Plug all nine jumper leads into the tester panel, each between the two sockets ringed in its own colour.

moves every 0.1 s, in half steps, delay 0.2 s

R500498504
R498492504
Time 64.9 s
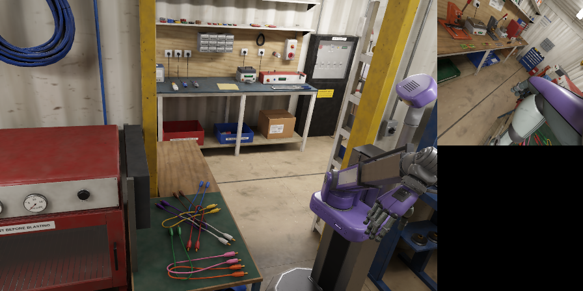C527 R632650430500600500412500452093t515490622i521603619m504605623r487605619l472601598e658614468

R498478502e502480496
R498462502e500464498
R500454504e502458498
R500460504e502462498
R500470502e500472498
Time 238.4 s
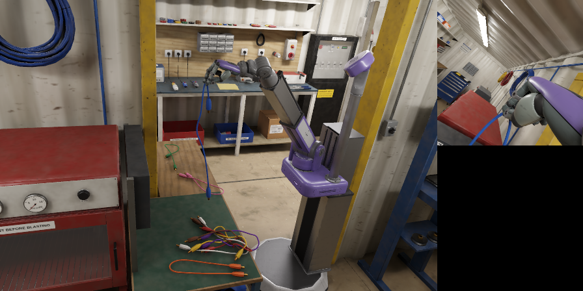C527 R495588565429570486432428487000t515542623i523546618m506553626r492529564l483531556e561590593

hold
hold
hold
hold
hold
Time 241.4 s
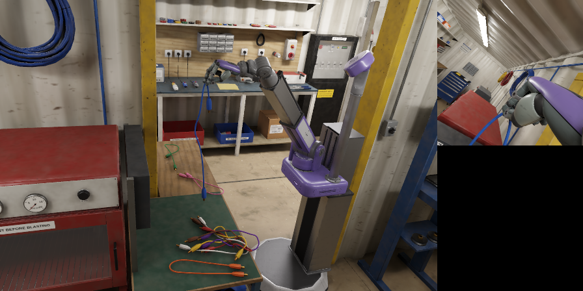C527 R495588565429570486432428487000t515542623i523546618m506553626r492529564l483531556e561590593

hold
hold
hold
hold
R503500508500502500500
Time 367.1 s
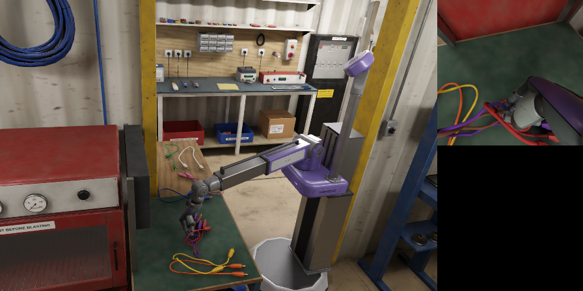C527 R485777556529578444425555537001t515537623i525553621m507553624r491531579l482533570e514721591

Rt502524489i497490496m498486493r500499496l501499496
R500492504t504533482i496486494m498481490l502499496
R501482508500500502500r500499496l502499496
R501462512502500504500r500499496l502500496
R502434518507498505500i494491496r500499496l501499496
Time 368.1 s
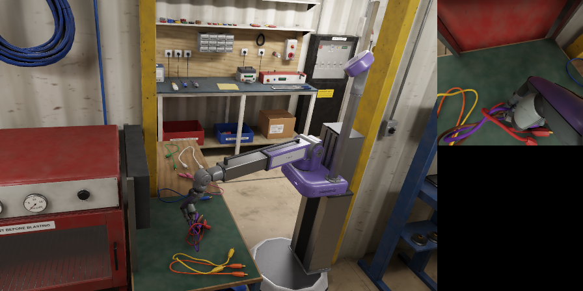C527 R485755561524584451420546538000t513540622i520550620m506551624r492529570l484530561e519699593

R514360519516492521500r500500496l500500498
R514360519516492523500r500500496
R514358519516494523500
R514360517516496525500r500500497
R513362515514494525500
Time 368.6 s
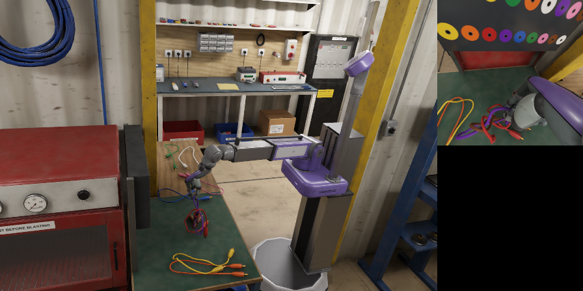C527 R487720567510593465411524538000t514541622i522551620m507552624r492528565l483531557e530671592

R513360515514494525500r500501498
R515362513514496525500
R515362513515496527500
R513362513515496529500
R513360513515496529500
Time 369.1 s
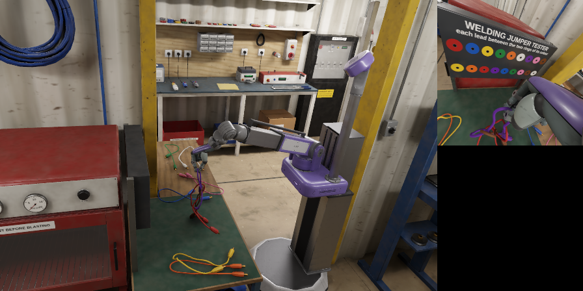C527 R490686570490597478407499536000t514541622i522551620m507552624r492529564l483531556e541646590

R515362511515498529500
R513364511513498529500
R513362509513496531500
R513360511513496533500
R513364509513498533500
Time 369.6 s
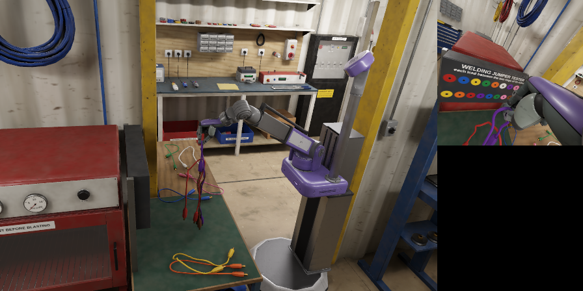C527 R492651573466594489410471531000t514541622i522551620m507552624r492529564l483531556e551624588

R513366509513498533500
R511368509513498533500
R513372509511498533500
R511388507509498529500
R507410505508498523500
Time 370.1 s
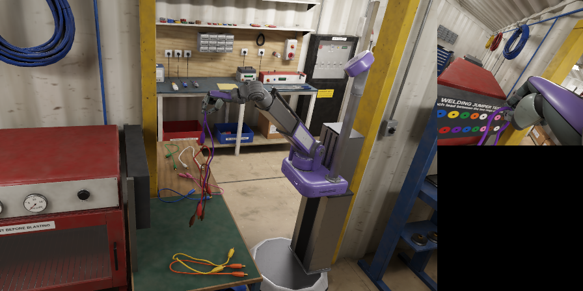C527 R494617574442581499421444524000t514541622i522551620m507552624r492529564l483531556e560606587

R505440506506500518500
R502466504503500510500
R502484504
R502492504500500502500
hold
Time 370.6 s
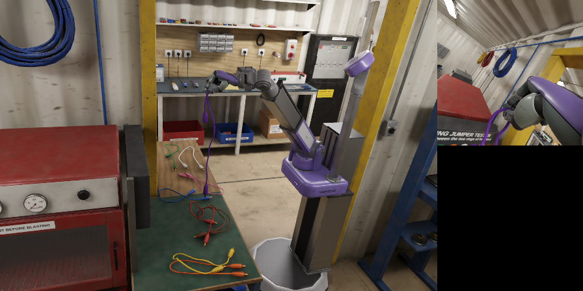C527 R495600575430571502430431520000t514541622i522551620m507552624r492529564l483531556e562599587

hold
hold
R500498504
hold
hold
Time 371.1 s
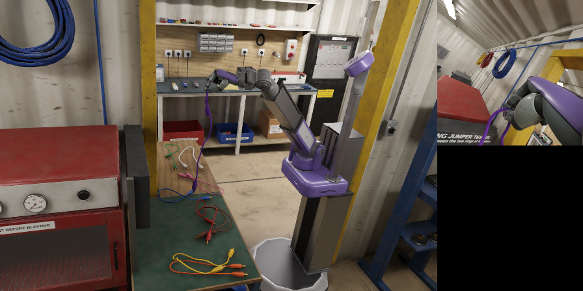C527 R495599575429571503431430520000t514541622i522551620m507552624r492529564l483531556e563600587

hold
hold
hold
hold
hold
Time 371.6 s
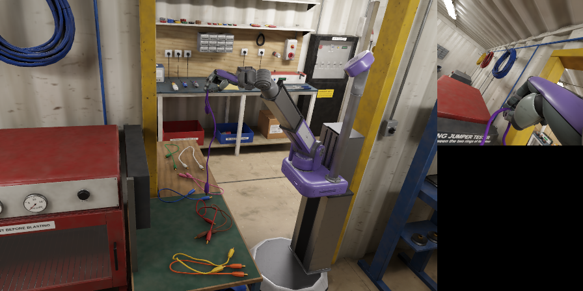C527 R495599575429571503431431520000t514541622i522551620m507552624r492529564l483531556e562600587

hold
hold
hold
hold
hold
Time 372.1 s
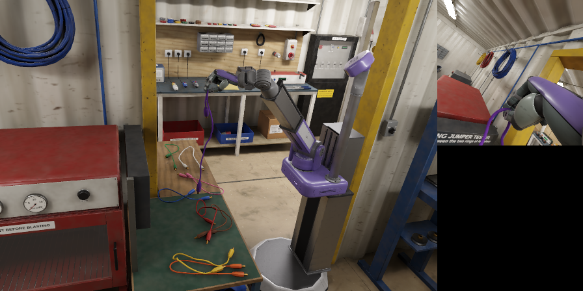C527 R495599575429571503431431520000t514541622i522551620m507552624r492529564l483531556e562600587

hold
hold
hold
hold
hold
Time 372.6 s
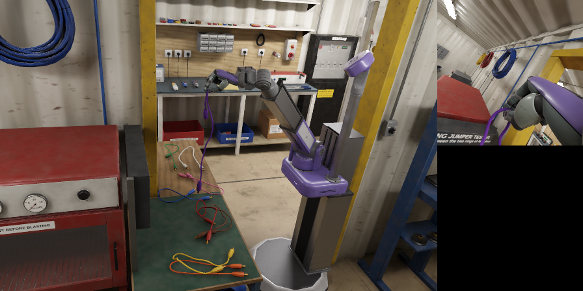C527 R495599575429571503431431520000t514541622i522551620m507552624r492529564l483531556e562600587

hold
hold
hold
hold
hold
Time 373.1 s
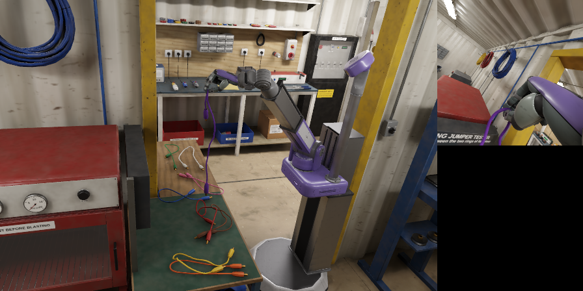C527 R495599575429571503431431520000t514541622i522551620m507552624r492529564l483531556e562600587

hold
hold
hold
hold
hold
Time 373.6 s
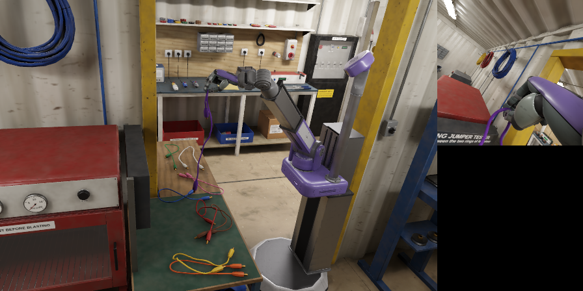C527 R495599575429571503431431520000t514541622i522551620m507552624r492529564l483531556e562600587

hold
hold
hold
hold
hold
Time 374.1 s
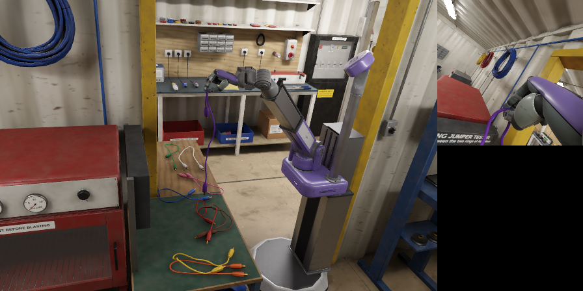C527 R495599575429571503431431520000t514541622i522551620m507552624r492529564l483531556e562600587

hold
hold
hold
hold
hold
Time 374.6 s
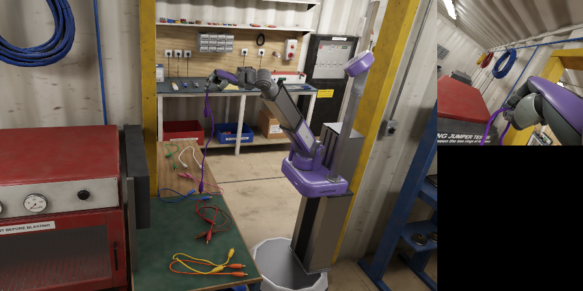C527 R495599575429571503431431520000t514541622i522551620m507552624r492529564l483531556e562600587

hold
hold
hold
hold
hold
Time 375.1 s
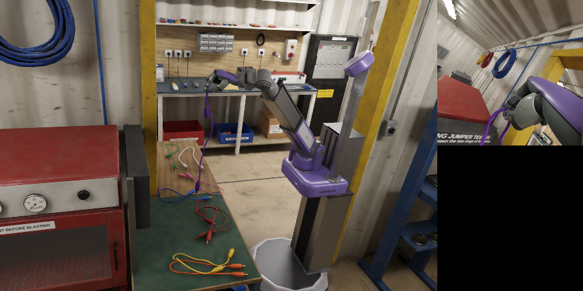C527 R495599575429571503431431520000t514541622i522551620m507552624r492529564l483531556e562600587

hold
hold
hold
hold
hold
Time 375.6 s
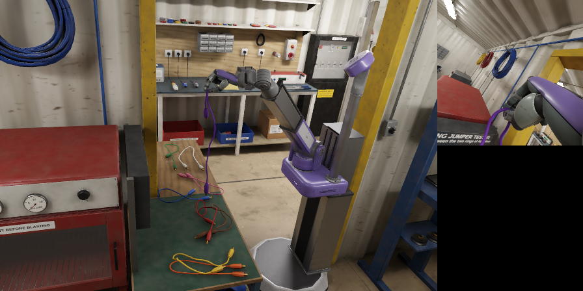C527 R495599575429571503431431520000t514541622i522551620m507552624r492529564l483531556e562600587

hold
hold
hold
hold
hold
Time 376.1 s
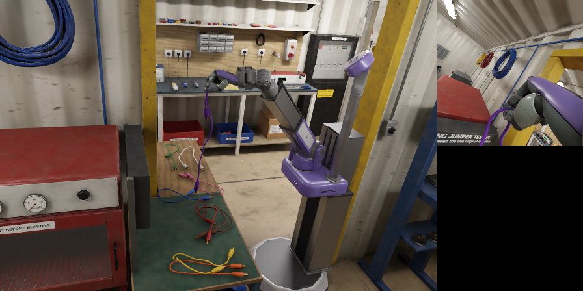C527 R495599575429571503431431520000t514541622i522551620m507552624r492529564l483531556e562600587

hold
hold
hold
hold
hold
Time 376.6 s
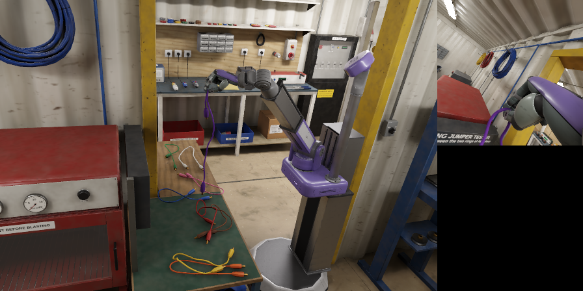C527 R495599575429571503431431520000t514541622i522551620m507552624r492529564l483531556e562600587

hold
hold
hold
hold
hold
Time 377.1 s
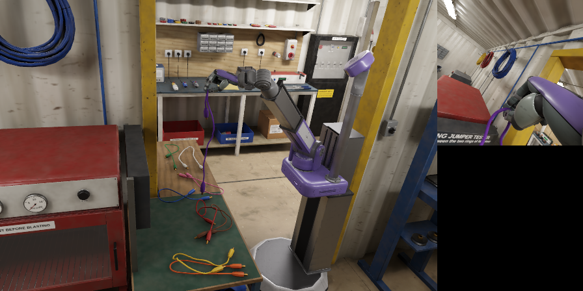C527 R495599575429571503431431520000t514541622i522551620m507552624r492529564l483531556e562600587

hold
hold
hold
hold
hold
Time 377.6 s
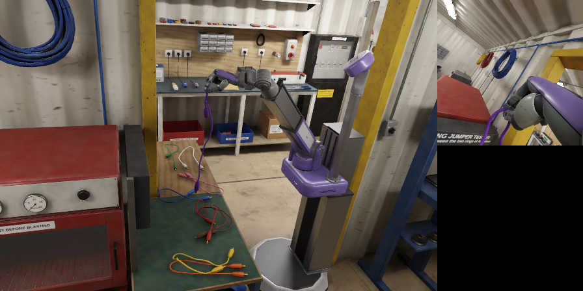C527 R495599575429571503431431520000t514541622i522551620m507552624r492529564l483531556e562600587

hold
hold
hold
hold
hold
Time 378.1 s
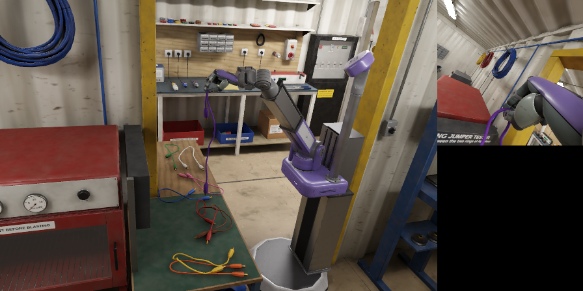C527 R495599575429571503431431520000t514541622i522551620m507552624r492529564l483531556e562600587

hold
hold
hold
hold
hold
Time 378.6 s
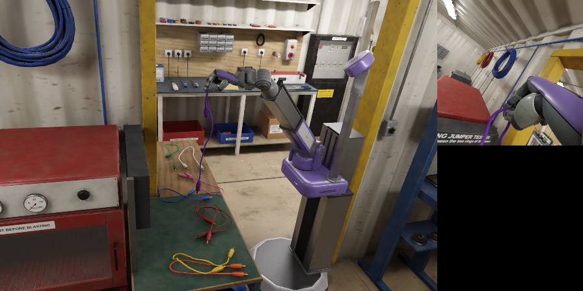C527 R495599575429571503431431520000t514541622i522551620m507552624r492529564l483531556e562600587

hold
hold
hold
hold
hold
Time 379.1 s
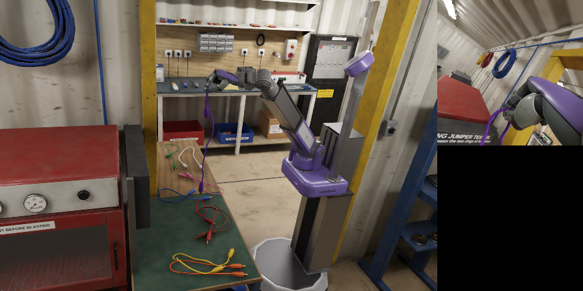C527 R495599575429571503431431520000t514541622i522551620m507552624r492529564l483531556e562600587

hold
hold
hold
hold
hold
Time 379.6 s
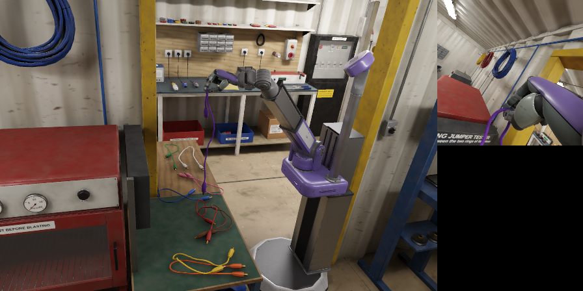C527 R495599575429571503431431520000t514541622i522551620m507552624r492529564l483531556e562600587

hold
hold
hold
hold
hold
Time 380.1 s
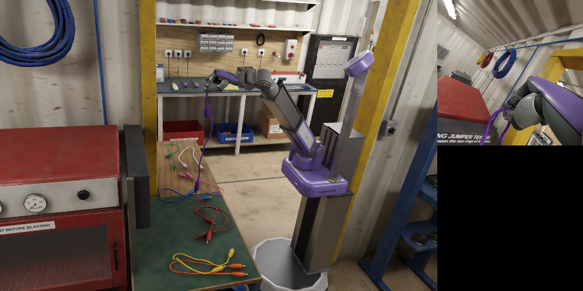C527 R495599575429571503431431520000t514541622i522551620m507552624r492529564l483531556e562600587

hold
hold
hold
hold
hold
